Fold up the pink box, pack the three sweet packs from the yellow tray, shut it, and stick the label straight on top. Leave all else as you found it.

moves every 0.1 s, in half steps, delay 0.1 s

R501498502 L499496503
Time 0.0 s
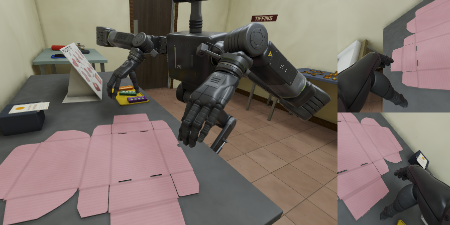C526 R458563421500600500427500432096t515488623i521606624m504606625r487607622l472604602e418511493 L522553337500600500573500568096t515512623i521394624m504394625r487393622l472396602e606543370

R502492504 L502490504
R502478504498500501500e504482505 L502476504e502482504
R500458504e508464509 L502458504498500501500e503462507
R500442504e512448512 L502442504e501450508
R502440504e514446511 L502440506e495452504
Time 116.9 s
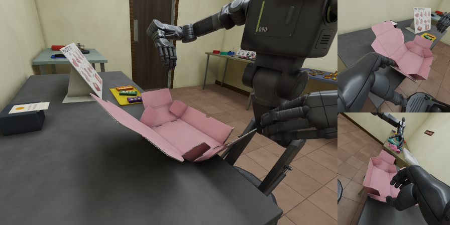C526 R505538442512595471535469412029t515525624i521569625m504569625r488570621l472572609e531502539 L568539326502571570600500497096t515510623i520400626m504395625r488395622l472400605e661517321

R543550414519550505500
R549552418515552504500
R554552422511552504500
R561556430503552503500
R571558437499552503500
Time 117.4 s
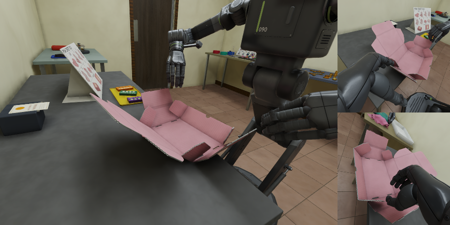C526 R516551422500599483496483402029t515525624i521569625m504569625r488570621l472572609e529508532 L568539326502571570600500497096t515510623i520400626m504395625r488395622l472400605e661517321

R583558449494552502500
R593554462491550504500
R595554472489550505500
R588554477488550507500
R565552489485552511500
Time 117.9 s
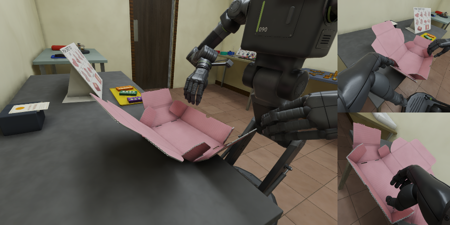C526 R538567411488597479452476416030t515525624i521569625m504569625r488570621l472572609e552539520 L568539326502571570600500497096t515510623i520400626m504395625r488395622l472400605e661517321

R537546506484548513500
R509544511484538513500
R490540507486524513500
R480538500491512510500
R478536494494504507500
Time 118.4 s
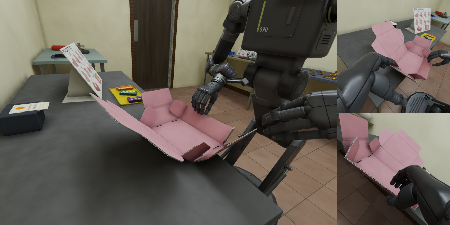C526 R542576411473592473434462435030t515525624i521569625m504569625r488570621l472572609e574547519 L569539326502571570600500497096t515510623i520400626m504395625r488395622l472400605e661517321

R484524494
hold
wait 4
R496498502
hold
hold
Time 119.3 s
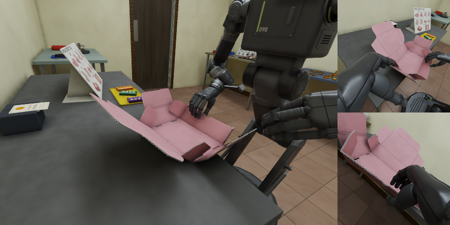C526 R539580410471591471435459436030t515525624i521569625m504569625r488570621l472572609e576548519 L568539326502571570600500497096t515510623i520400626m504395625r488395622l472400605e661517321

hold
Rt500504500i500497500m500496500r500496500l500495500
hold
Rt500504500i500497500m500496500r500495500l500495500
Rt500504500i500497500m500496500r500495500l500495500
Ri500497500m500496500r500495500l500495500
Rt500503500i500497500m500496500r500495500l500495500
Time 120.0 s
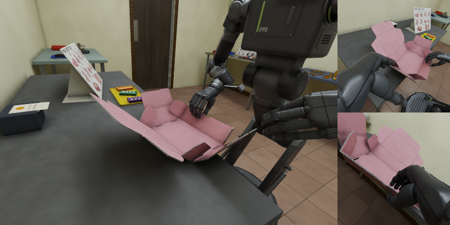C526 R539580410471591471435459436019t515530624i521565625m504563625r488563621l472565609e576548519 L568539326502571570600500497096t515510623i520400626m504395625r488395622l472400605e661517321

Rt500503500i500497500m500496500r500495500l500495500
Rt500504500i500497500m500496500r500495500l500495500
Ri500497500m500496500r500495500l500495500
Rt500504500i500496500m500496500r500495500l500495500
Rt499504500m500496500r500495500l500495500
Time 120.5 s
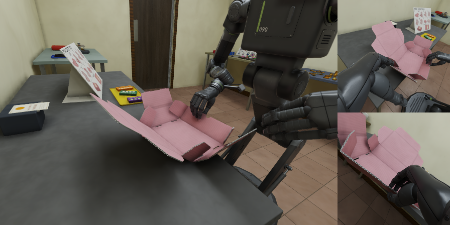C526 R539580410471591471435459436009t516535624i521560625m504557625r488555622l472557609e576548519 L568539326502571570600500497096t515510623i520400626m504395625r488395622l472400605e661517321

Rt499504500i500496500m500495500r500496500l500497500
Rt500504500i500496500m500495500
Rt500499500i500496500m500501500
Ri500496500
Rt501508498i500498499m500497499r500497500l500497500
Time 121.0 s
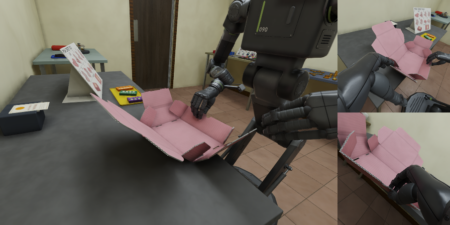C526 R539580410471591471435459436002t515537625i521555625m504553626r488551622l472553609e576548519 L568539326502571570600500497096t515510623i520400626m504395625r488395622l472400605e661517321

Rt503524491i499491496m501492497
Rt505537481i499483492m501488495r501495498l500498500
Rt505539477i498480489m501487493r501493496
Rt504538478i496480490
Rt503539477
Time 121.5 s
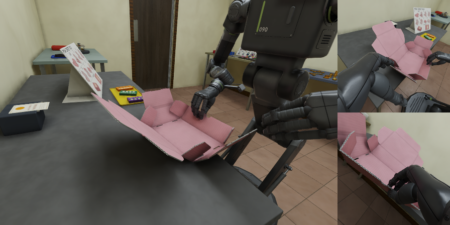C526 R539580410471591471435459436000t517540624i525553624m505552625r487549622l472550609e576548519 L569539326502571570600500497096t515510623i520400626m504395625r488395622l472400605e661517321

Rt504538478
Rr501496498
hold
R498504501501502497500 L496500500
R494502496507504491500 L481514491507496501500
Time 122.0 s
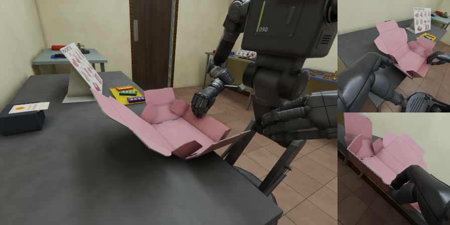C526 R539580410471591471435459436000t516541624i520554625m505552625r487548621l472550609e576548519 L568539326502571570600500497096t515510623i520400626m504395625r488395622l472400605e661517321

R491498493514506483500 L464528478515490504500
R488496488518506477500 L452540471522486506500
R488496488520506476500 L450542469522486506500
R488496488521506473500 L451542471521486504500
R489496490521506473500t503537478i499479489 L451542473520484500500
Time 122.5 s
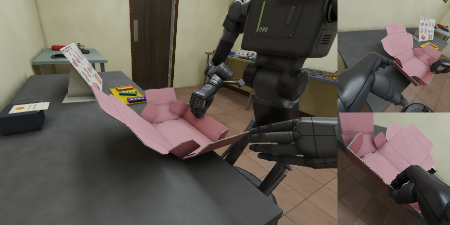C526 R537578408485598485426479436000t516541624i520554625m505552625r487548621l472550609e570550509 L558547320492558581600504507096t515510623i520400626m504395625r488395622l472400605e650525324

R489498490521506473500 L452544475519482494500
R491500489520506476500 L453544477519482489500
R491500489520504476500 L457542482518482486500
R492500491519504479500 L459540485517482484500
R492500492517504479500 L461538491516480482500
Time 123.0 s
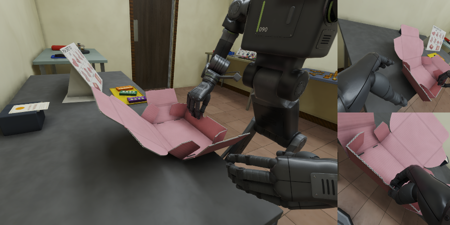C526 R536577405504600501422503438000t516541624i522554625m505552625r487548621l472550609e564552495 L547558315484545588597493522096t515510623i520400626m504395625r488395622l472400605e637528326

R493500494516504482500e475496457 L464534492516480482500
R493500494514502483500 L468532496514480481500
R494500496513502485500 L469528498514482481500
R496500495511502486500 L472528506513482479500
R496500495512504488500e477492471 L474524505510482478500
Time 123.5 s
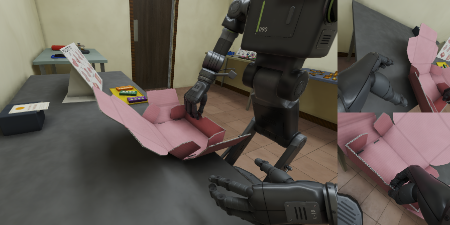C526 R535577404516598510422519441000t516541624i522554625m505552625r487548621l472550609e560551488 L539565313477537590591475533096t515510623i520400626m504395625r488395622l472400605e631529327

R496500495510504489500 L477520508510482478500
R497500497509502490500e471488482 L480520509510482478500
R497500499507502491500t502537479m500487493e472488486 L483518512509482476500
R496498500508502492500 L486516513508484477500
Re484492489 L491510510505490482500
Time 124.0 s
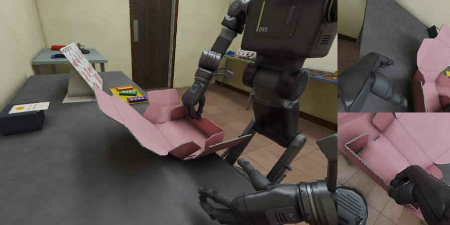C526 R534577403525595517422530445000t516541624i522554625m505552625r487549621l472550609e553548483 L533571315470534589577454544096t515510623i520400626m504395625r488395622l472400605e629529328

L496504506
hold
R501500502
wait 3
L502496504
hold
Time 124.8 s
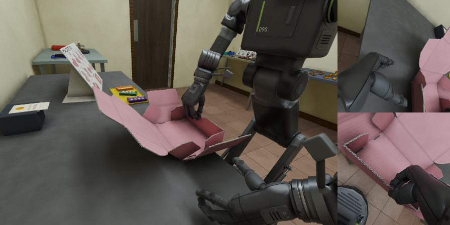C526 R534577403525595517422531445000t516541624i522554625m505552625r487549621l472550609e553548483 L533572316469534589574450545096t515510623i520400626m504395625r488395622l472400605e629529328

hold
hold
Rt502537479m500486492r502495498 L476502504498508501500
L450506511499514503500
L440504533501514502500
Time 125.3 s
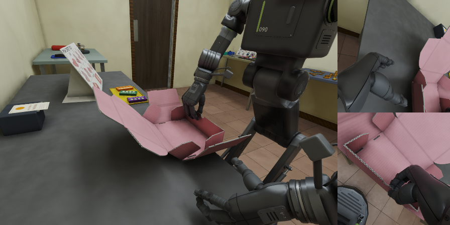C526 R534577403525595517422531445000t516541624i522554625m505552625r488548621l472550609e553548483 L530572316472534590576451543096t515510623i520400626m504395625r488395622l472400605e627529328

L450502550500508500500
Rr500496498 L462498562
L468496566
L469498568
L467498569e499514513
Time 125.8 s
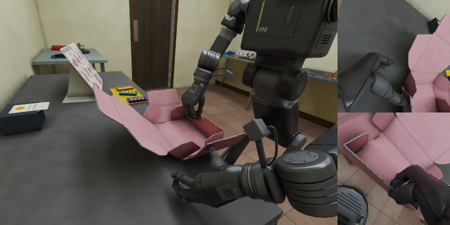C526 R534577403525595518422531445000t516540624i522554625m506552625r488548621l472550609e553548482 L518573331476534591578451539096t515510623i520400626m504395625r488395622l472400605e617531333

L467498569
L470496567499500503500
L489490561496504511500
L510484554494508520500
L532478545493510529500
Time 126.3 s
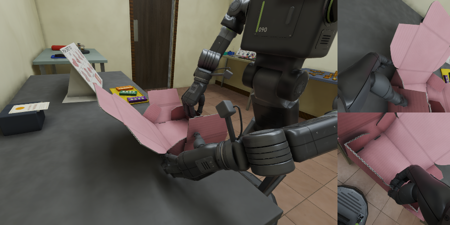C526 R534577403525595518422531445000t516540624i522554625m506552625r488548621l472550609e552548482 L514572346477535591582457538096t515510624i520400626m504395625r488395622l472400605e619535337

L541476539493512534500i501495498
Rm500486491 L544476531491512530500i501495498
L539476529491512526500i501494498
L536478528495510524500i502495498
Rm503489494 L531480530497508523500
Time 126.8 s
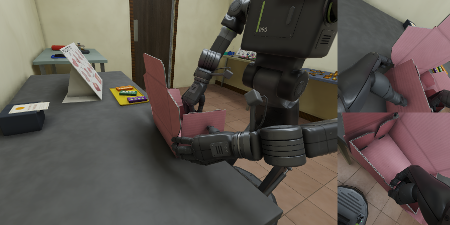C526 R534577403525595517422531445000t516540624i522554625m502550624r488546620l472550609e553548483 L524566353476535591593481532096t515510624i520395624m504395625r488395622l472400605e632540340

L514490533502506519500
L498500540506506513500
Rm503490494r500500501 L487510545508506509500i503500500m500505501
Rr500499500 L485516546510506509500i503503501m500506501
L487522545512506508500i504505502m499508501
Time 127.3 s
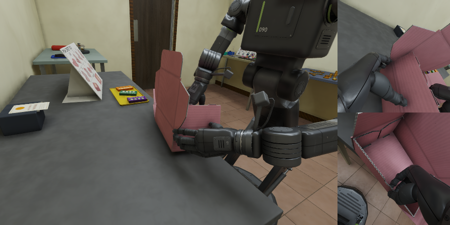C526 R534577404525595517422530445000t516539624i522554625m502548624r488545620l472550609e553548483 L524566359473529592595491530096t515510624i519391623m505390624r488395622l472400605e633544346

L489528546513506505500i504506502m498510502
Rt505541477i498480491m502493497 L492534547515506504500i504507503m498511502
L492534547514506503500i505508503m498512502
L496528541510506502500i505509503m499515503
Lt494497501i504511504m499518503
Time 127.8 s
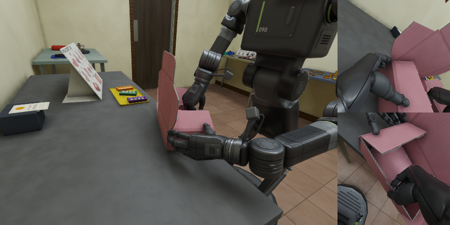C526 R535578405525595518422531445000t517538625i520553625m503545623r488544620l472550609e553548484 L520571364472518594595492530096t521513623i522389622m504386623r488395622l472400605e628547352

Lt492497500i503514504m499521503
Lt491497500i502515505m499523503
Lt493494502i500510504m499514503r500504500l500499500
R492496491499496498500 L512510528500506500500t495492502m499511502
R489496494499488498500 L519510529500498500500i500509503m500511502
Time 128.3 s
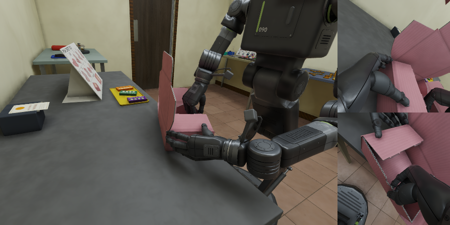C526 R535577405525595518422531445000t517538625i520553625m503545623r488544620l472550609e553548484 L520571364471518594595492530096t520511623i521389622m504385623r488398622l472400604e628547353

R487496499499482498500 L523510529500492500500t495496501i500509504m500511503
R486496502499480498500 L526508530501488497500t495499501i500509504
R487496501499480498500 L525508533501486497500t495500500
R487496501499480498500 L524508531500486500500t494501500i500509504
R487498501499480498500 L524508531500486500500t494501499m501513503
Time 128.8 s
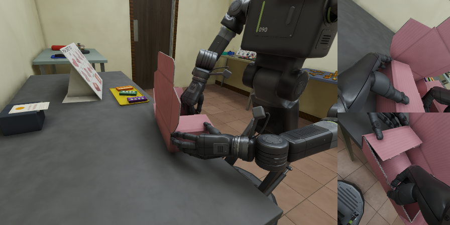C526 R533577407522595522432532434000t517538625i520553625m503545623r488544620l472550609e550547487 L525572366457518589589492545096t521509624i521388621m503381622r487398622l472399604e640550358

R487498501499480498500 L523508529500488500500t494502499
R487498501499478498500 L523508529502488499500e543504523
R487498501499478498500 L523508529502488499500i500508503
R491498500499482498500 L518508527502492499500
L510506524500498500500
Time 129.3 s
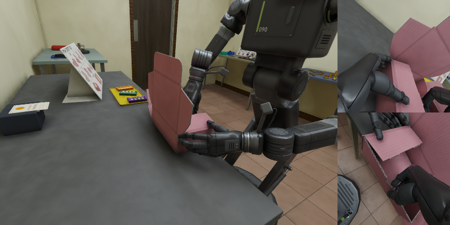C526 R531577409518595525444531424000t518538625i520553625m503545623r488544620l472550609e547545491 L530572367443518581581492558096t521509624i521387621m503381622r487398621l472399604e651551363

Lt494502499
L500506520
hold
hold
L500508520501500497500
L500508520499490494500
